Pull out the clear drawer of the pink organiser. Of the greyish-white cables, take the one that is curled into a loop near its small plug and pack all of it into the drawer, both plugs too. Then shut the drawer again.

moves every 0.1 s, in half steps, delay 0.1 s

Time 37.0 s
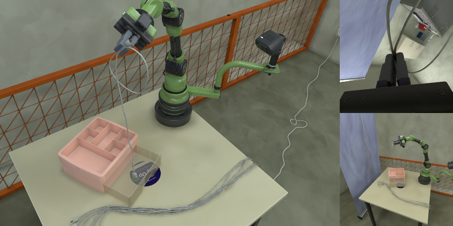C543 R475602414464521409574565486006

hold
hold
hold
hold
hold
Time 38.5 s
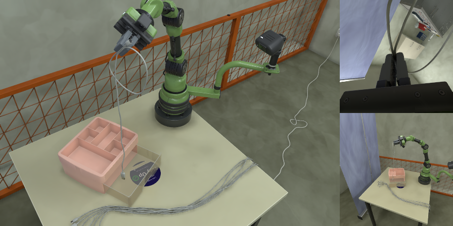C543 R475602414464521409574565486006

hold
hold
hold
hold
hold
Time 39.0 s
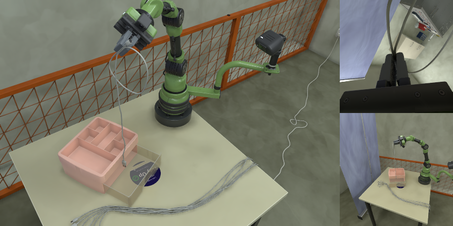C543 R475602414464521409574565486006

hold
hold
hold
hold
hold
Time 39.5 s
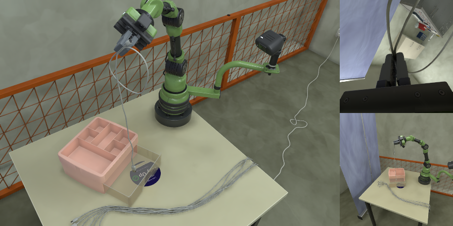C543 R475602414464521409574565486006

hold
hold
hold
hold
hold
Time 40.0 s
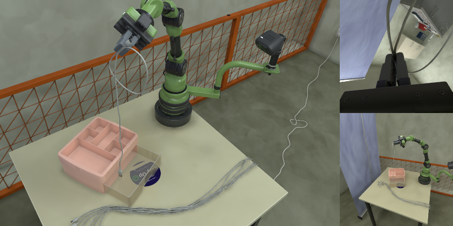C543 R475602414464521409574565486006

hold
hold
hold
hold
hold
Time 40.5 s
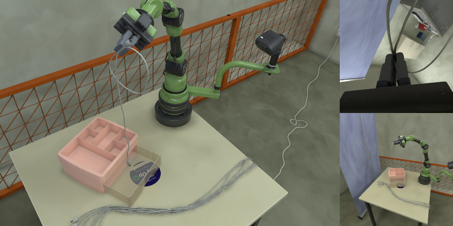C543 R475602414464521409574565486006

hold
hold
hold
hold
hold
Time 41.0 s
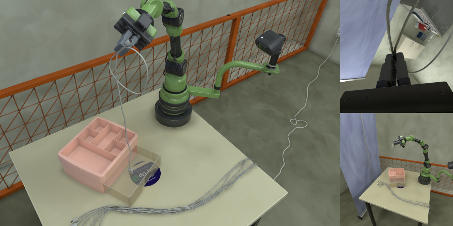C543 R475602414464521409574565486006

hold
hold
hold
hold
hold
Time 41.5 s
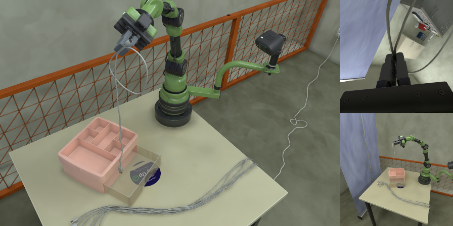C543 R475602414464521409574565486006

hold
hold
hold
hold
hold
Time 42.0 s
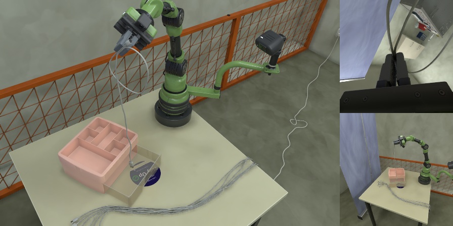C543 R475602414464521409574565486006

hold
hold
hold
hold
hold
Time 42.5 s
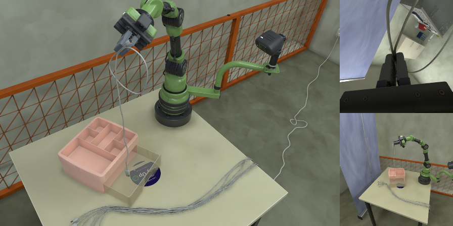C543 R475602414464521409574565486006

hold
hold
hold
hold
hold
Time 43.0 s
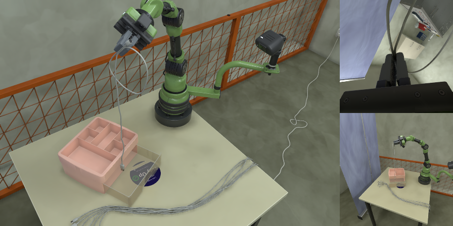C543 R475602414464521409574565486006

hold
hold
hold
hold
hold
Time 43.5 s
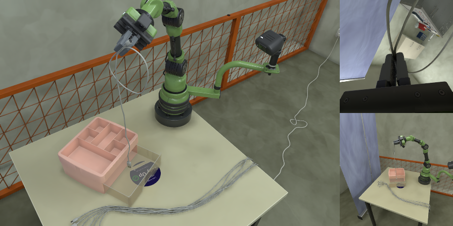C543 R475602414464521409574565486006

hold
hold
hold
hold
hold
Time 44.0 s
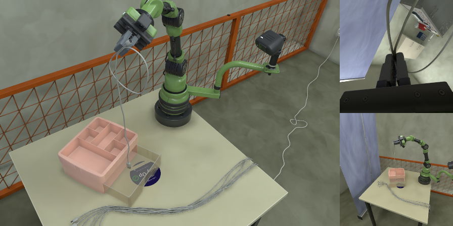C543 R475602414464521409574565486006

hold
hold
hold
R496524501513502495500
R493554503526504490500
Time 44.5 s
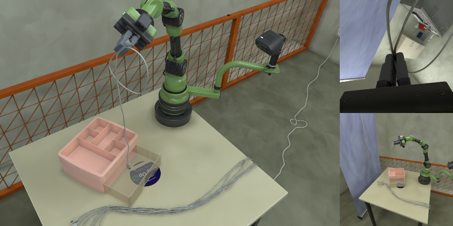C543 R475602414464521409574565486006

R491590504541504484500
R491614506552502479500
R495628504559498481500
R501630504562492488500
R508618503561478502500
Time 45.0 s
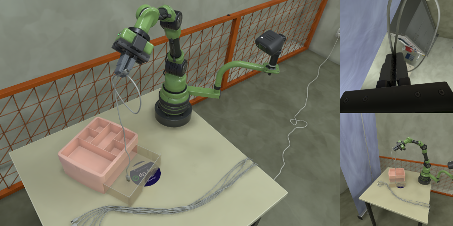C543 R474621414467551421581558503006

R510606503559466513500
R507596506555456519500
R503592507554452522500
R498586512551450521500
R492582512547446520500
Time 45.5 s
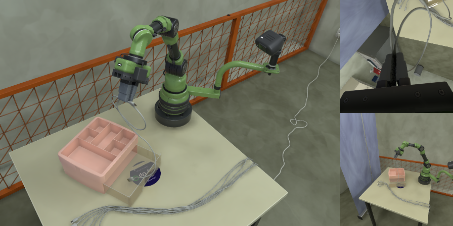C543 R475647415478581446567553553006

R489578511542442520500
R488576507538440519500
R491574504533436519500
R491570499531434518500
R496566495526432518500
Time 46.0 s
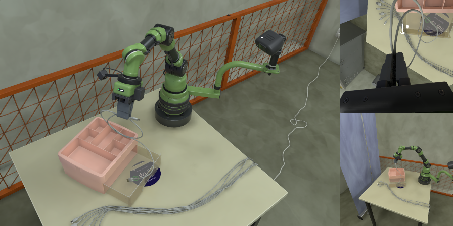C543 R473664417485592465526538589006

R499562492523432519500
R501560491520430518500
R503560490519430516500
R504562494520430513500
R506566498520428512500
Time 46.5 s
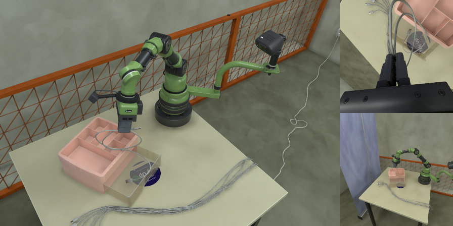C543 R473678415488596474472522593006

R508568503521428509500
R508572510520430507500
R507584517521434505500
R503596523520440503500
R499608524517454500500
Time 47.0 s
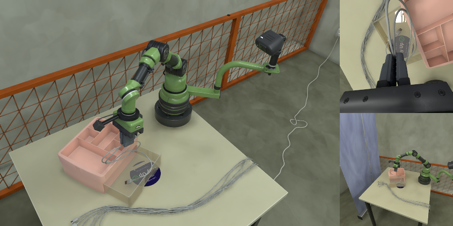C543 R474693416493598484430507571006

R499612524514470499500
R508608514516482496500
R521598505519488493500
R534594493515488494500
R541594488509488496500
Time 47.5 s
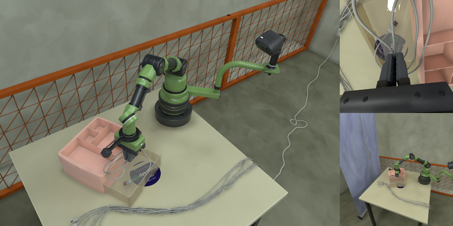C543 R476719420499600498414501551006

R534596489502490499500
R523592493500494500500
R509580496
R504564499
R500538500
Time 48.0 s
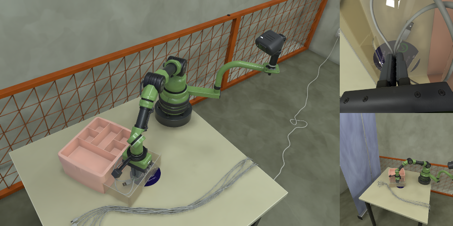C543 R482739418500600500411500546006

hold
hold
hold
hold
hold
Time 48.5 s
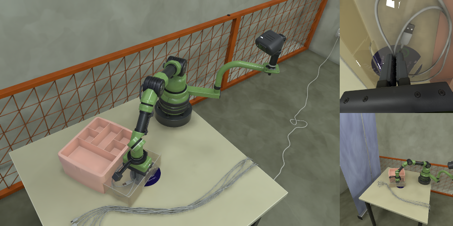C543 R482742418500600500411500546006

hold
hold
hold
hold
R500500500500500500518
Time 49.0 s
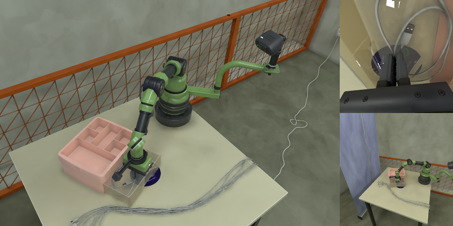C543 R482742418500600500411500546006

hold
hold
hold
R500498500
R500480500
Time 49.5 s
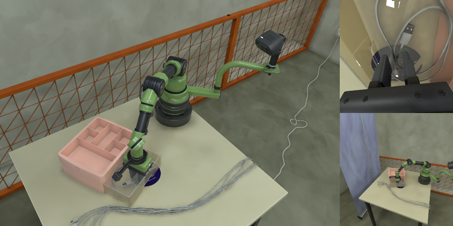C543 R482742418500600500411500546024

R500456500
R503426497501500502500
R512406493501500504500
R544422480507500512500
R575454466513500523500
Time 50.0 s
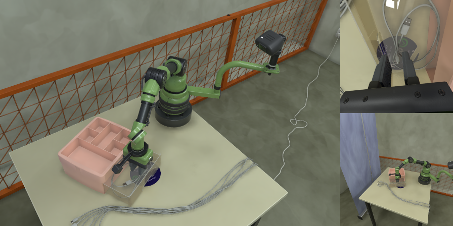C543 R483729417498600500411498546024

R588500461516500528500
R580534464512500525500
R551554477509500516500
R524556490
R506538498
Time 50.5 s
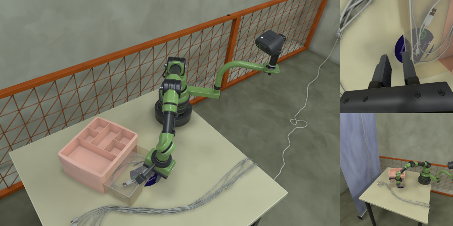C543 R498732410482598510413479545024

R502520499
hold
hold
hold
R480500510
R461500520
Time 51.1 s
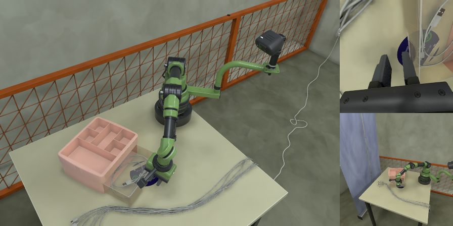C543 R499735410482598510413479545024

R437500531
R425502538
R416502544
R418502543
R426500540
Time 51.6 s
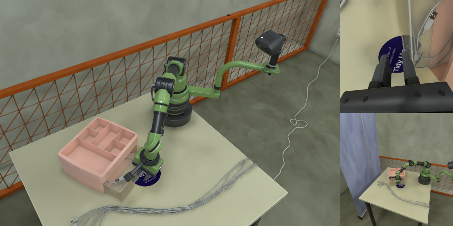C543 R488736416482598510413480545024

R436500534
R452500526
R466500518
R482500509
hold
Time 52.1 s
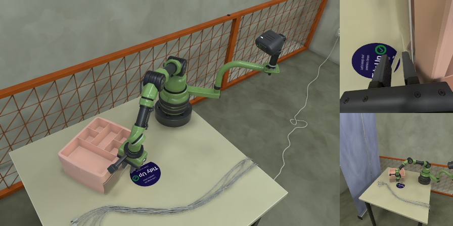C543 R473736424482598510413480545024

R498500501
hold
hold
hold
R514484492
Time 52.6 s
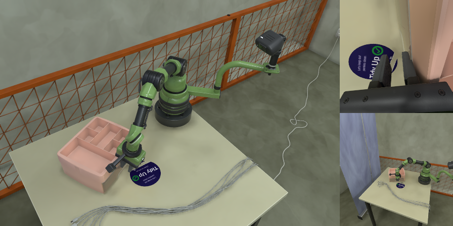C543 R472736425482598510413479545024

R529468486
R548446474
R557436471
R555440472
R543452479
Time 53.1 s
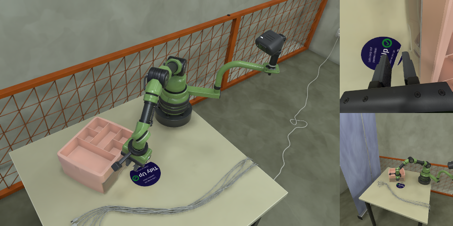C543 R477729422482598510413479545024

R525472486
hold
hold
hold
hold
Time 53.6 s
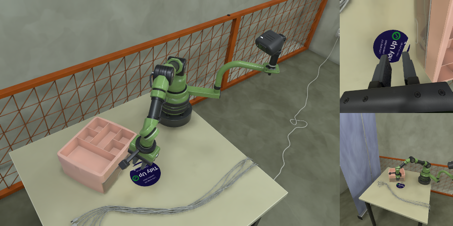C543 R484721418482598510413479545024

hold
hold
hold
hold
hold
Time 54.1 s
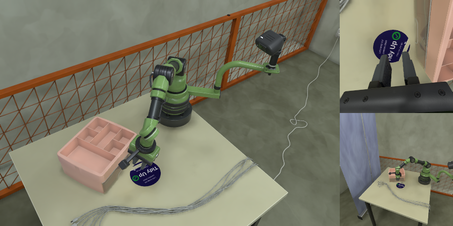C543 R484722418482598510413479545024

hold
hold
hold
hold
hold
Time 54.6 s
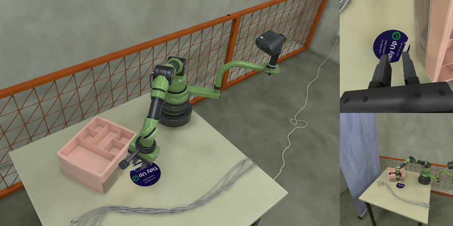C543 R484722418482598510413479545024

done
